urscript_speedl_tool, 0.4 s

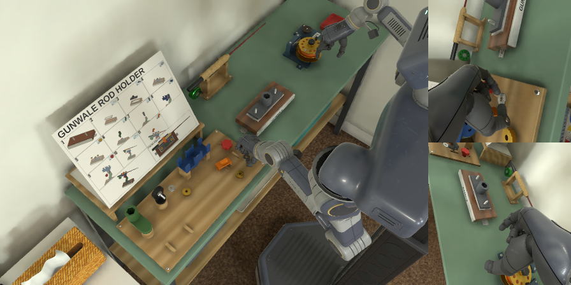R 414 1077 1091, 0 100 0, -100 0 -9, 42, tips 15 8 125, 15 86 126, 6 43 75, -10 40 66, -21 39 60. L 105 1227 747, -37 93 -4, 17 3 -98, 9, tips 17 -29 107, 18 -62 108, 7 -44 65, -10 -41 58, -22 -41 52. Base. Camera 1252, 0 83 55, 100 0 0

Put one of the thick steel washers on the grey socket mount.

speedl(in_tool([0.000, 0.000, 0.000, 0.00, 0.00, 0.00]), a=5) # right
rq_move(143) # right
set_thumb([0.000, 0.000, 0.000]) # right
set_index([0.000, 0.000, 0.000]) # right
set_middle([0.000, 0.000, 0.000]) # right
set_ring([0.000, 0.000, 0.000]) # right
set_little([0.000, 0.000, 0.000]) # right
speedl(in_tool([0.036, -0.110, -0.106, 0.01, 0.06, 0.05]), a=5) # left
rq_move(237) # left
set_thumb([0.000, 0.000, 0.000]) # left
set_index([0.000, 0.000, 0.000]) # left
set_middle([0.000, 0.001, 0.006]) # left
set_ring([0.000, -0.001, 0.004]) # left
set_little([0.002, 0.003, 0.006]) # left
set_base([0.000, 0.000, 0.000])
